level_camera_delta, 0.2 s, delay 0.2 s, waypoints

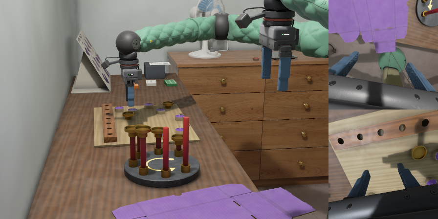R -126 434 1591, 0 100 0, -19 0 98, 64. L 246 223 1000, 0 100 0, -8 0 100, 110. Base. Camera 548, 0 28 96, 100 0 0

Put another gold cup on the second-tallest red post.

R487531590500495500500 L500500501500500500500 B500500500
